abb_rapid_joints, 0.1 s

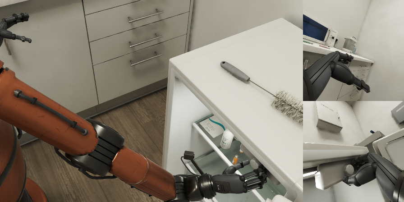R joints 83 111 32 22 141 77 -126, 240 -750 770, 75 -66 -1, -54 -63 55, 40, tips 13 13 105, 18 66 106, 3 66 105, -10 66 102. L joints 26 85 14 112 -46 -90 27, 491 8 904, 54 -83 -14, -80 -46 -38, 81, tips 13 10 103, 18 -89 104, 3 -89 105, -11 -90 102. Torso joints 183. Camera -249 -589 1453, 68 16 -72, 25 -97 1
T_ROB_R: MoveAbsJ [83.5,110.7,32.2,21.9,141.0,76.6,-126.2], vmax, fine, tool0;
T_ROB_R: g_MoveTo 40.3;
T_ROB_R: Set_thumb [12.5,12.9,104.6];
T_ROB_R: Set_index [17.6,65.9,105.6];
T_ROB_R: Set_middle [3.4,65.6,105.4];
T_ROB_R: Set_ring [-10.5,66.1,102.4];
T_ROB_L: MoveAbsJ [25.8,85.1,13.6,111.9,-46.1,-90.3,27.2], vmax, fine, tool0;
T_ROB_L: g_MoveTo 80.6;
T_ROB_L: Set_thumb [12.6,10.3,103.3];
T_ROB_L: Set_index [17.8,-89.0,104.3];
T_ROB_L: Set_middle [3.3,-89.5,105.3];
T_ROB_L: Set_ring [-10.6,-90.1,102.1];
Set_torso [183.0];

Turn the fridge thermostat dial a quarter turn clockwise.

T_ROB_R: MoveAbsJ [84.0,109.8,32.2,24.1,141.0,77.5,-127.1], vmax, fine, tool0;
T_ROB_R: g_MoveTo 30.5;
T_ROB_R: Set_thumb [12.5,17.3,104.6];
T_ROB_R: Set_index [17.6,59.9,105.6];
T_ROB_R: Set_middle [3.4,60.6,105.4];
T_ROB_R: Set_ring [-10.4,61.1,102.4];
